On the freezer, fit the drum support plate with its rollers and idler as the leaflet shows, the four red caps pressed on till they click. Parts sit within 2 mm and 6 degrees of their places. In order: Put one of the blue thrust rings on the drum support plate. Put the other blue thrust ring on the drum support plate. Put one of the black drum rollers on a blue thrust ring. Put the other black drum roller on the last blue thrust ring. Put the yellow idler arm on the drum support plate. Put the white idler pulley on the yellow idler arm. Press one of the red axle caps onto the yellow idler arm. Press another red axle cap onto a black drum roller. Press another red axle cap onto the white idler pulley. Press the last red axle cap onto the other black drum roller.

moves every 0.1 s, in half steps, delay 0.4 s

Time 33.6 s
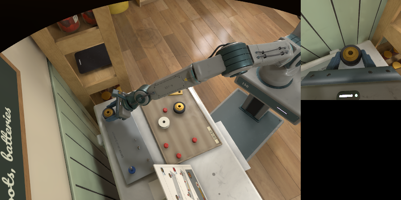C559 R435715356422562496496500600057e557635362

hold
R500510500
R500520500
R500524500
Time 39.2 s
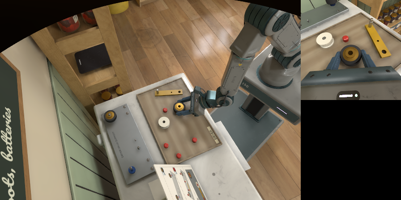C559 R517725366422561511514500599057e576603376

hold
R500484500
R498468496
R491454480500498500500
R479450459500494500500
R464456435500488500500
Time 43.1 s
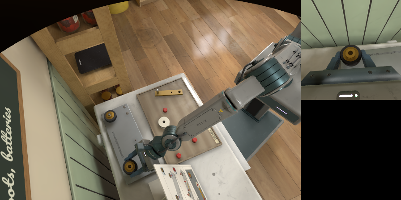C559 R463712294427562470462500593057e576631340

R500510500
R503510501
hold
hold
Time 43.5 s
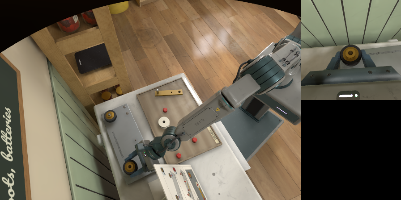C559 R462714294427562470462500593057e573631343

hold
R501512502
R501522502e475506522
R501526502e475508522
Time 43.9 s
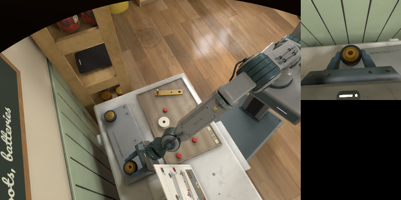C559 R462716294427562470462500593057e571631344

R501522502e481510517
R501518502
R501510502
R501504502
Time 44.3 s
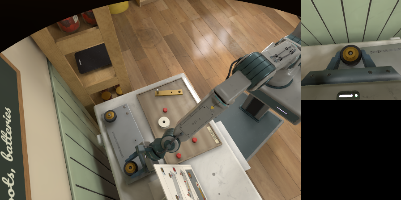C559 R462719294427562470462500593057e567632348

hold
hold
R500502500500500500515
R500500500
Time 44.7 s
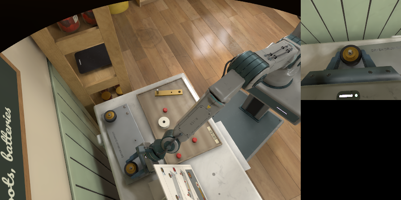C559 R463722294427561470462500593057e566634349

hold
R503496501
R506486504
R512474508
R523460518501502497500
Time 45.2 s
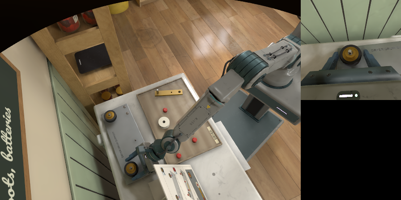C559 R462722294427561470462500593072e565634350

R534450535503504497497
R543454560502504495500
R547468584503506492495
R547482595503508488500
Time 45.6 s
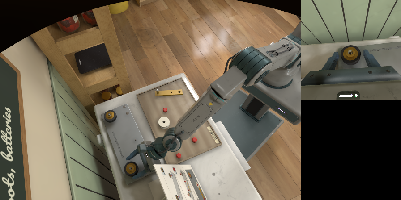C559 R465718295427562470462500593072e566631351

R549492594505508487494
R549498599506510484500
R548500601506512484494
R551500598506512484500
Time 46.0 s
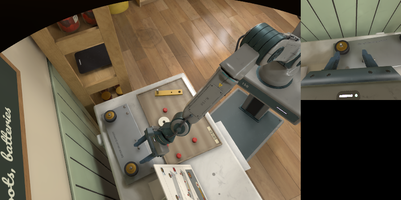C559 R475709312430566475466500594064e574612361

R549502599505512482495
R549500599503512483500e552474479
R549500599503512483497e546478486
R548500601505512482500e539482489
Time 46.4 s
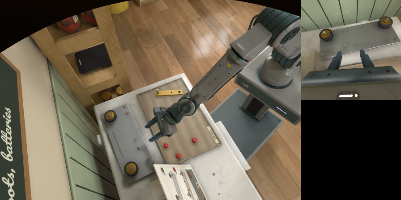C559 R485708330435573482473500596052e580604366

R550500600504512480500e531484497
R550500600502512481500e524484504
R548500601503512483500e519486513
R547500599503510483500e515486519
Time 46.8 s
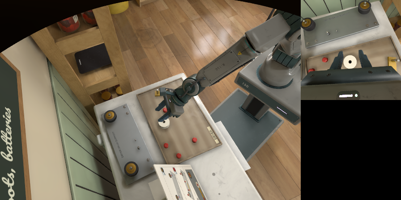C559 R495707351443581489481500598044e590598364

R547498599502510486500e511484524
R546498598502510486500e509484529
R546498591501508488500e507486530
R539500577502506490500e505488526
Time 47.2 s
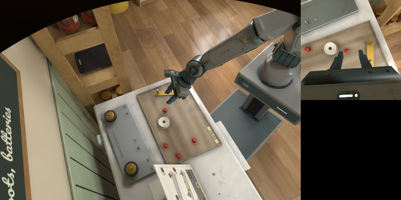C559 R506707372453588495490500599044e596594366

R531498563501504493500e504490524
R521500546500502496500
R514500531501502497500
R507500516
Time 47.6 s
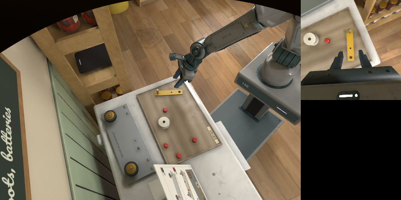C559 R516706392461592498496500600044e598590373

hold
R500500500
hold
B501500500
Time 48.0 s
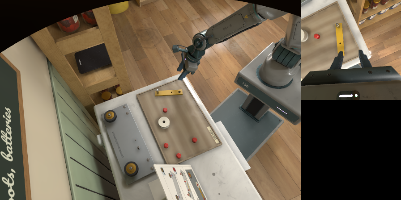C559 R521706401464593499498500600044e599589378

B510500500
B525500500
B537500500
B539500500
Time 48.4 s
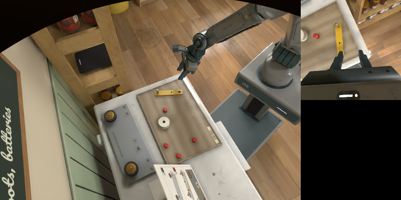C559 R521706401464593499498500600044e599589378

B531500500
B515500500
hold
hold
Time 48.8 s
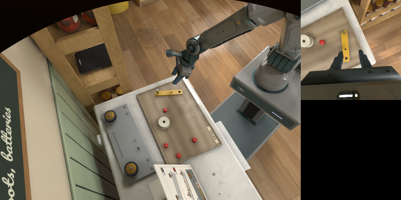C559 R512706394464593499498500600044e592589372

hold
hold
hold
hold
